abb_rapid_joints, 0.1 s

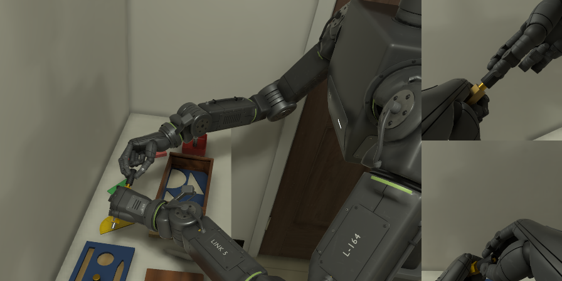R joints 21 22 -45 99 32 -28 66, 518 51 983, 6 88 -48, 100 -3 8, 6, tips 12 30 104, 20 47 104, 4 50 105, -8 36 47, -18 35 42. L joints 18 33 -55 96 -48 -28 115, 546 74 913, 53 -49 -69, -82 -10 -56, 18, tips -11 -5 100, 17 -35 53, 4 -35 55, -8 -32 46, -18 -31 47. Torso joints 838. Base. Camera 338 636 1516, 3 -82 -57, -99 -12 12
T_ROB_R: MoveAbsJ [20.8,21.5,-44.7,99.0,31.9,-28.0,66.0], vmax, fine, tool0;
T_ROB_R: g_MoveTo 6.3;
T_ROB_R: Set_thumb [12.2,29.6,103.5];
T_ROB_R: Set_index [19.5,46.8,104.1];
T_ROB_R: Set_middle [4.1,50.2,104.8];
T_ROB_R: Set_ring [-8.1,36.3,46.7];
T_ROB_R: Set_little [-18.4,35.4,42.2];
T_ROB_L: MoveAbsJ [18.4,33.5,-54.8,95.6,-47.5,-27.8,115.0], vmax, fine, tool0;
T_ROB_L: g_MoveTo 17.6;
T_ROB_L: Set_thumb [-11.4,-5.1,99.8];
T_ROB_L: Set_index [17.0,-35.4,53.2];
T_ROB_L: Set_middle [4.3,-35.1,54.5];
T_ROB_L: Set_ring [-8.5,-32.0,45.7];
T_ROB_L: Set_little [-18.4,-31.4,46.7];
Set_torso [838.5];
Set_base [0.0,0.0,0.0];

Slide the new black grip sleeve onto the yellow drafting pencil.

T_ROB_R: MoveAbsJ [20.6,20.1,-44.8,98.1,30.7,-27.9,66.0], vmax, fine, tool0;
T_ROB_R: g_MoveTo 0.0;
T_ROB_R: Set_thumb [11.5,42.9,98.5];
T_ROB_R: Set_index [18.5,42.0,102.3];
T_ROB_R: Set_middle [4.8,40.9,100.2];
T_ROB_R: Set_ring [-8.2,36.5,46.4];
T_ROB_R: Set_little [-18.1,35.4,42.2];
T_ROB_L: MoveAbsJ [18.5,33.5,-54.9,95.7,-47.5,-27.8,114.9], vmax, fine, tool0;
T_ROB_L: g_MoveTo 18.0;
T_ROB_L: Set_thumb [-11.5,-4.6,99.8];
T_ROB_L: Set_index [16.8,-36.4,52.5];
T_ROB_L: Set_middle [4.3,-35.7,53.8];
T_ROB_L: Set_ring [-8.7,-33.1,46.6];
T_ROB_L: Set_little [-18.5,-34.3,44.1];
Set_base [0.1,0.1,0.0];
